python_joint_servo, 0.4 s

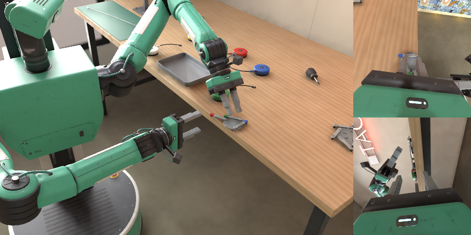R joints 90 -13 -101 95 -45 -15 44, 327 420 13, -14 99 -1, 1 0 -100, 58. L joints 52 135 -51 133 -72 37 10, 373 533 55, 67 1 -74, 1 -100 0, 23. Torso joints 333. Camera 1070 -41 703, -70 37 -61, 46 89 0
right.servo_j([1.563, -0.234, -1.764, 1.666, -0.789, -0.267, 0.772])
right.gripper.move(0.058)
left.servo_j([0.901, 2.352, -0.883, 2.328, -1.248, 0.649, 0.172])
left.gripper.move(0.023)
torso.move(0.333)

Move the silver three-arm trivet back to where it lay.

right.servo_j([1.561, -0.076, -1.729, 1.784, -0.823, -0.211, 0.782])
right.gripper.move(0.060)
left.servo_j([0.863, 2.374, -0.874, 2.380, -1.421, 0.636, 0.439])
left.gripper.move(0.094)
torso.move(0.337)
